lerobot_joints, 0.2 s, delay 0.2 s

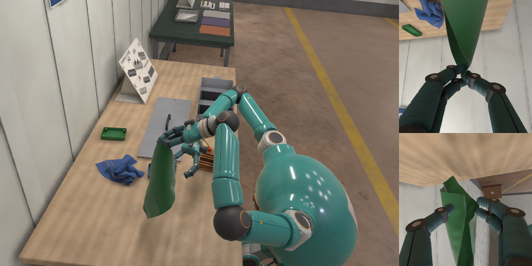R joints 125 93 -88 131 122 -18 -111, 479 -57 171, 31 85 -42, -94 35 0, 39, tips 0 -29 145, 12 28 146, -12 26 147. L joints 153 65 -64 108 -101 92 153, 534 69 415, 83 -16 -53, 22 98 4, 0, tips 0 2 145, 12 -6 148, -12 2 145. Torso joints 336. Base. Camera 421 941 1087, 0 -81 -58, -99 -6 8
{"right_j1.pos": 125.4, "right_j2.pos": 93.3, "right_j3.pos": -87.6, "right_j4.pos": 130.6, "right_j5.pos": 122.4, "right_j6.pos": -18.1, "right_j7.pos": -111.1, "right_grip.pos": 31, "right_thumb_x.pos": 0.0, "right_thumb_y.pos": -28.8, "right_thumb_z.pos": 145.4, "right_index_x.pos": 11.5, "right_index_y.pos": 27.9, "right_index_z.pos": 146.3, "right_middle_x.pos": -11.5, "right_middle_y.pos": 26.3, "right_middle_z.pos": 146.9, "left_j1.pos": 152.8, "left_j2.pos": 64.9, "left_j3.pos": -64.2, "left_j4.pos": 107.6, "left_j5.pos": -101.3, "left_j6.pos": 91.5, "left_j7.pos": 153.4, "left_grip.pos": 0, "left_thumb_x.pos": 0.0, "left_thumb_y.pos": 2.0, "left_thumb_z.pos": 144.9, "left_index_x.pos": 11.5, "left_index_y.pos": -5.8, "left_index_z.pos": 148.0, "left_middle_x.pos": -11.5, "left_middle_y.pos": 2.3, "left_middle_z.pos": 144.5, "t1.pos": 336.5, "forward.pos": 0.0, "left.pos": 0.0, "turn_left.pos": 0.0}

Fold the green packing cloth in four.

{"right_j1.pos": 131.0, "right_j2.pos": 87.8, "right_j3.pos": -92.3, "right_j4.pos": 129.8, "right_j5.pos": 110.9, "right_j6.pos": -15.5, "right_j7.pos": -97.4, "right_grip.pos": 22, "right_thumb_x.pos": 0.0, "right_thumb_y.pos": -22.9, "right_thumb_z.pos": 144.9, "right_index_x.pos": 11.5, "right_index_y.pos": 24.0, "right_index_z.pos": 146.2, "right_middle_x.pos": -11.5, "right_middle_y.pos": 20.9, "right_middle_z.pos": 146.4, "left_j1.pos": 152.8, "left_j2.pos": 64.9, "left_j3.pos": -64.2, "left_j4.pos": 107.6, "left_j5.pos": -101.3, "left_j6.pos": 91.5, "left_j7.pos": 153.5, "left_grip.pos": 0, "left_thumb_x.pos": 0.0, "left_thumb_y.pos": -25.0, "left_thumb_z.pos": 125.9, "left_index_x.pos": 11.5, "left_index_y.pos": 20.9, "left_index_z.pos": 133.1, "left_middle_x.pos": -11.5, "left_middle_y.pos": 19.8, "left_middle_z.pos": 133.3, "t1.pos": 336.5, "forward.pos": 0.1, "left.pos": -0.2, "turn_left.pos": 0.0}
